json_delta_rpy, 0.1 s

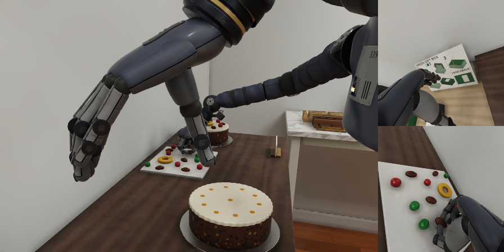R 562 -453 17, 0 0 -100, 82 57 0, 6, tips 18 32 106, 18 61 108, 7 44 70, -10 40 62, -21 39 56. L 458 405 330, 0 0 -100, -95 -31 0, 96, tips 15 12 123, 21 -106 124, 4 -106 125, -13 -107 122, -28 -104 102. Base. Camera 371 680 440, 16 -95 -26, -98 -17 1

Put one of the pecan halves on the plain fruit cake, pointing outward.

{"right": {"position": {"x": -2.2, "y": 9.6, "z": 11.6}, "rotation": {"roll": 0.4, "pitch": -0.1, "yaw": 2.8}, "grip": 0.03, "ring": {"ring_x": 0.8, "ring_y": 1.0, "ring_z": -0.2}}}
